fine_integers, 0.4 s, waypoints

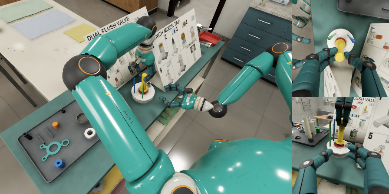R 472 63 89, 70 67 -24, 71 -68 18, 38, tips 0 -28 146, 12 27 147, -12 27 147. L 556 147 142, -2 -2 -100, 79 62 -3, 15, tips 0 17 145, 12 -15 146, -12 -16 146. Base. Camera 74 313 666, 56 -22 -80, -28 -96 6
47180,6348,8944,-19823,-10132,-16793,3765,0,-2822,14572,1152,2653,14667,-1152,2652,14668,55646,14650,14195,-13740,-28186,417,1487,0,1663,14527,1151,-1459,14633,-1151,-1609,14638,0,0,0

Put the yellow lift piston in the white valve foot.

47229,6438,8939,-19826,-10129,-16791,3781,0,-2823,14578,1152,2689,14675,-1151,2688,14675,55646,14650,13795,-13744,-28198,-11,25,0,828,14196,1151,-846,14407,-1151,-769,14361,-6,-13,2
